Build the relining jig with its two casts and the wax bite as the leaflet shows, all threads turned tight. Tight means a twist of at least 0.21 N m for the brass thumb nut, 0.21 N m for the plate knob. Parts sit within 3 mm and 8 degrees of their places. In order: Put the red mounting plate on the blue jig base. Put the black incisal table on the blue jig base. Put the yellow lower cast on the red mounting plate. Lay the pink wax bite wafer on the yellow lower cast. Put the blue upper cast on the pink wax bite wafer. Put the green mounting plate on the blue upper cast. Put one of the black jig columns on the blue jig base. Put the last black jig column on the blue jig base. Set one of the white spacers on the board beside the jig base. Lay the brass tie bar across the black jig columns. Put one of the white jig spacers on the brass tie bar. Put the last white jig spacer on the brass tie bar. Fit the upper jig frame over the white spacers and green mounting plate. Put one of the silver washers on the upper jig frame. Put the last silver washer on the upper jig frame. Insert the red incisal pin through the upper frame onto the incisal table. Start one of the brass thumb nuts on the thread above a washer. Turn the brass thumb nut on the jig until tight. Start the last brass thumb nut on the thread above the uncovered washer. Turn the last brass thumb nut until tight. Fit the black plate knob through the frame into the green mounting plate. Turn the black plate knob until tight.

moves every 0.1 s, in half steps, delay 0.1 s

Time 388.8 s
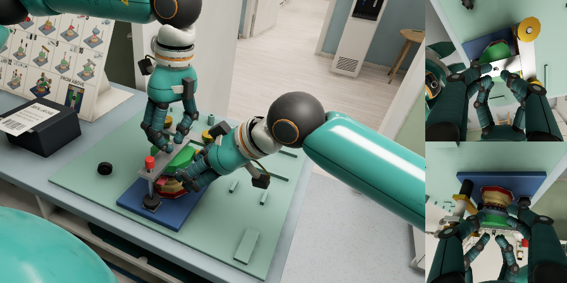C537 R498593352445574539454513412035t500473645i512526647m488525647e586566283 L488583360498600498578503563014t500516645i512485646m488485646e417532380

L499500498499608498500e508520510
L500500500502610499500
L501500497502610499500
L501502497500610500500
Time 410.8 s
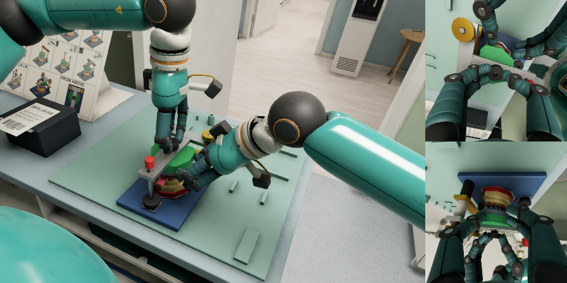C537 R498592352445574539454513412036t500473646i512526647m488525647e586566282 L487584360501600502473503404018t500518644i512483646m488484646e419542384

L500500500499612498500
Rt500502499 L500498500499610498500e498512505
L502498499500600500500
L503500501500582500500
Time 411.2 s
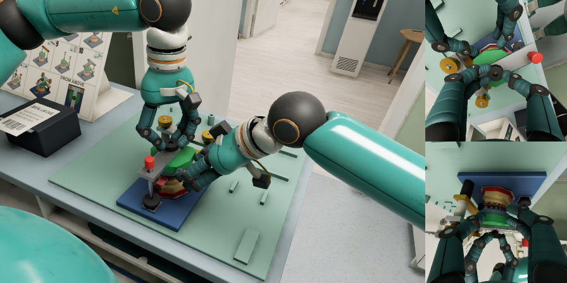C537 R498592352445574539454513412035t500473646i512526647m488525647e586566282 L487584360503600501412503453018t500518645i512483646m488484646e418544385

L502498499500548500500
L502498499500518500500
hold
hold
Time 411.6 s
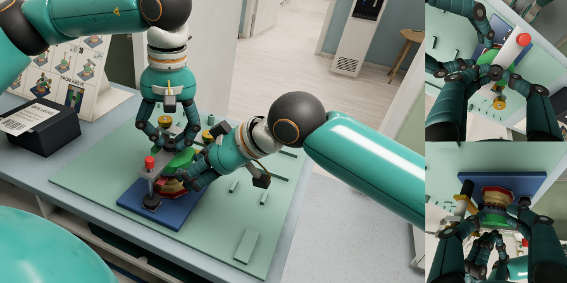C537 R498592352445574539454513412035t500473645i512526647m488525647e586566282 L487584360503600500400503491018t500519645i512483646m488484646e419547386

hold
Lt500476489i500519492m500519492
Lt500492497i500507498m500507498
L502498499499496498500t500501500i500499500m500499500
L500500500499494498500t500502500i500498500m500498500
L500500500500486500500t500502500i500496500m500497500
L499500498500472500500t500502500i500496500m500496500
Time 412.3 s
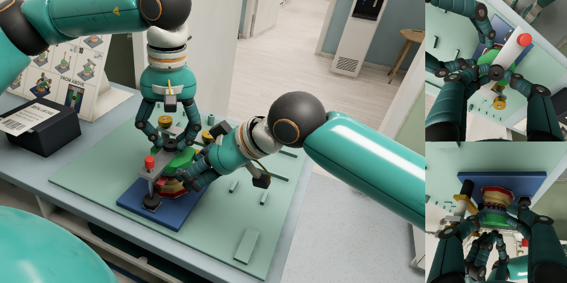C537 R498592352445574539454513412035t500474645i512526647m488525647e586566282 L487584360504600500401504489023t500522645i512482646m488483646e419547386

L499500498500440500500
L499500498500410500500t500501499e494474491
L499500498500396500500
L499500498498394501500
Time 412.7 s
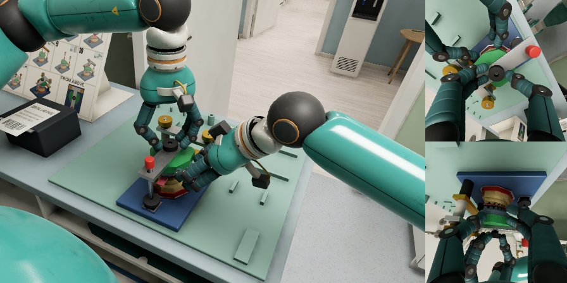C537 R498593352445574539454513412034t500474645i512526647m488525647e586566282 L487584360503600501413504450028t500524645i512478646m488479646e418544385

Rt500499501 L502500499498396501500i500498500m500498500e495472489
L502500499500394500500t500500501
Rt500499500 L502500499500394500500t500501501m500498500
L500500500500396500500
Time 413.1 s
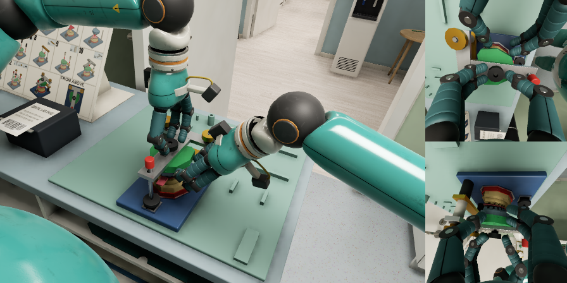C537 R498593352445574539454513412034t500474646i512526647m488525647e586566282 L487584359502600503474503404030t500524645i512477646m488478646e418538383

L500500500500394500500i500499500m500499500e497472486
L502500499500394500500
L502500499500394500500
L503500501500394500500
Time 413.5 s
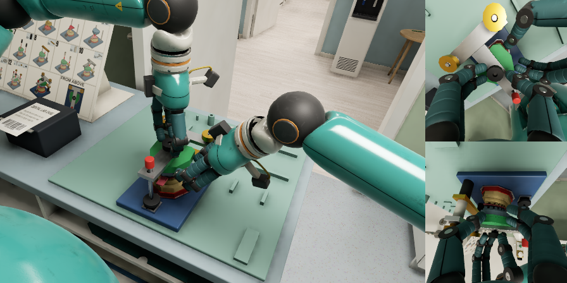C537 R498593352445574539454513412035t500474645i512526647m488525647e586566282 L487584359499600503549503413032t500525645i512476646m488476646e417533380

L501500502498394501500e496474484
L501500502499396498500
L500498500500396500500
L500500500500394500500
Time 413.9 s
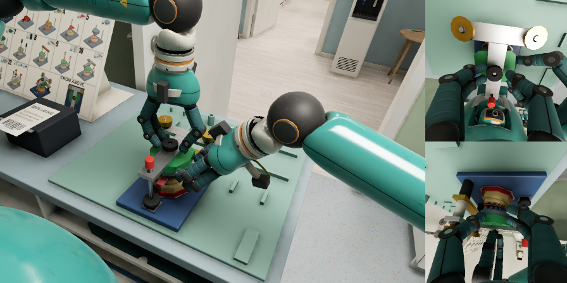C537 R498593352445574539454513412035t500474645i512526647m488525647e586566283 L488584360498600501596502473032t500525645i512476646m488476646e417528377

L501500502500394500500e493474483
L499500503499394498500
L498500501499396498500e492484490
L498500501498396501500e496492495
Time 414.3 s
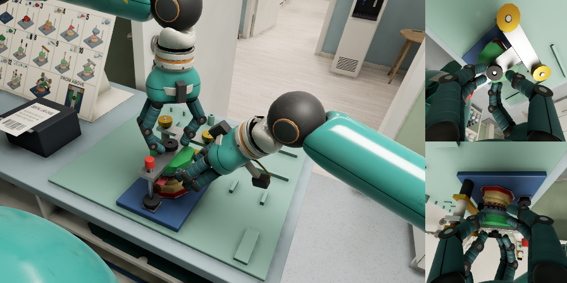C537 R498592352445574539454513412035t500474645i512526647m488525647e586566283 L488584360498600499588502548032t500525645i512476646m488476646e416523374

L500500500498394501500e496500502
L500500500500394500500e494500502
L498500501500396500500e493504505
L498500501500394500500
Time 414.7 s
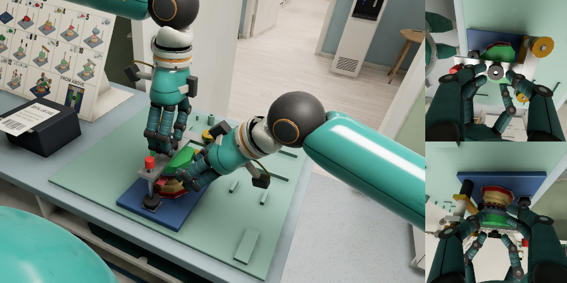C537 R498593352445574539454513412035t500474645i512526647m488525647e586566282 L488584360500600498529502596032t500525645i512476646m488476646e414522374

L498502501497394499500e492502501
L499498498499396498500
L498500501500404500500
L499498498500420500500
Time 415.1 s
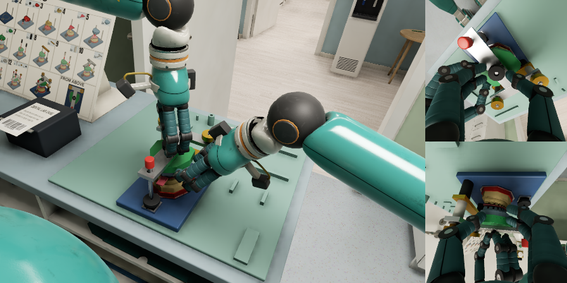C537 R498593352445574539454513412035t500474645i512526647m488525647e586566283 L487584360502600498453503588032t500525645i512476646m488476646e413522374

L499500498498452501500
L500500500
hold
hold
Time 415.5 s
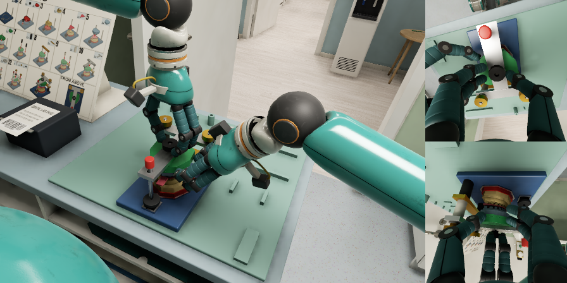C537 R498593352445574539454513412035t500474645i512526647m488525647e586566283 L487584360503600498424503565032t500525645i512476646m488476646e412519371

L498500501500498500500t500496500i500503500m500503500
L498500501500494500500i500509500m500504500
L498500501t500495500i500504500
L500500500500504500500t500495500i500504500m500504500
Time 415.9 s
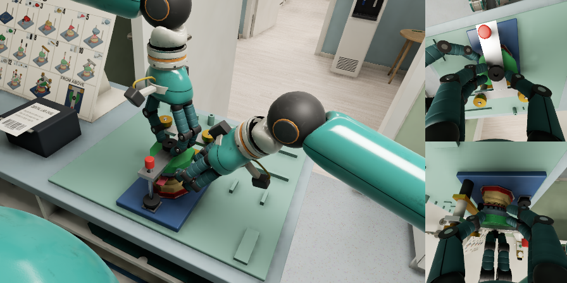C537 R498593352445574539454513412035t500474645i512526647m488525647e586566283 L487584360503600498422503563027t500522645i512479646m488478646e412519371

L500500500500512500500t500501500i500504500m500504500
L500500500500524500500t500499500i500501500m500499500
L500500500500558500500t500486495i500509497m500508497
L501500502500588500500t500473488i500517493m500517494
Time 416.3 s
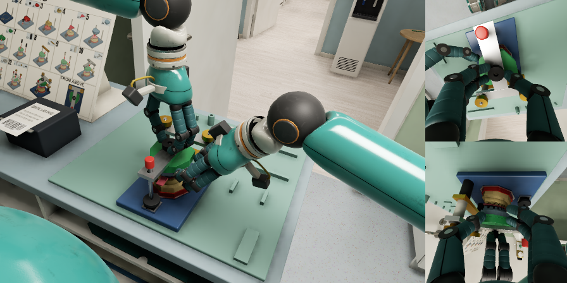C537 R498593352445574539454513412035t500474645i512526647m488525647e586566283 L487584360503600498428503570024t500522646i512482647m488481646e412519372

L503500501500604500500t500469483i500522490m500522490
L504500500500606500500t500468482i500524489m500525489
L504498498500606500500
L504498498500606500500t500470483e512522513
